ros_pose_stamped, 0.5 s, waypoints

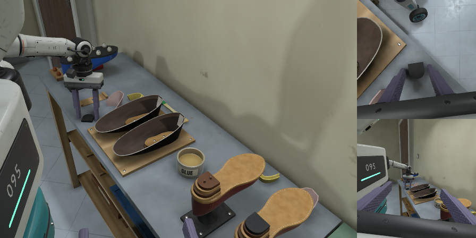R 315 -71 1153, -12 99 -7, 99 11 -13, 128. L 118 654 819, -3 -18 -98, -99 15 0, 58. Camera 327 -296 1522, 12 78 -61, 99 -12 4
right_pose: {position: {x: 0.3150, y: -0.0707, z: 1.1528}, orientation: {x: -0.521, y: -0.513, z: -0.418, w: 0.539}}
right_gripper: {position: 0.1280}
left_pose: {position: {x: 0.1177, y: 0.6536, z: 0.8186}, orientation: {x: 0.648, y: -0.756, z: 0.058, w: 0.067}}
left_gripper: {position: 0.0575}

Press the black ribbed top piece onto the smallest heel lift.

right_pose: {position: {x: 0.3149, y: -0.0708, z: 1.1527}, orientation: {x: -0.522, y: -0.513, z: -0.418, w: 0.539}}
left_pose: {position: {x: 0.1171, y: 0.6530, z: 0.8159}, orientation: {x: 0.655, y: -0.751, z: 0.060, w: 0.067}}
left_gripper: {position: 0.0175}
